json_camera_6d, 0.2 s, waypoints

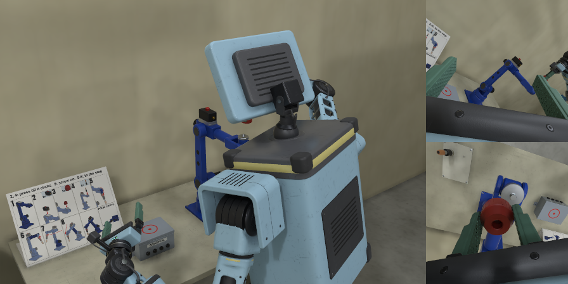R 133 -101 1737, 1 92 40, -44 37 -82, 43. L -267 221 1311, -9 -56 82, 82 -52 -26, 110. Base. Camera 1133, -1 -92 -39
{"right": {"position": [0.133, -0.101, 1.737], "rotation": [0.898, 0.166, -0.408, -0.440, 0.367, -0.819], "gripper": 0.043}, "left": {"position": [-0.267, 0.221, 1.311], "rotation": [-0.569, -0.649, -0.505, 0.817, -0.515, -0.258], "gripper": 0.110}, "base": [0.000, 0.000, 0.000]}

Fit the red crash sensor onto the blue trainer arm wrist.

{"right": {"position": [0.122, -0.085, 1.721], "rotation": [0.937, 0.129, -0.325, -0.350, 0.372, -0.860], "gripper": 0.033}, "left": {"position": [-0.267, 0.221, 1.311], "rotation": [-0.568, -0.651, -0.503, 0.818, -0.515, -0.256], "gripper": 0.110}, "base": [0.000, 0.000, 0.000]}
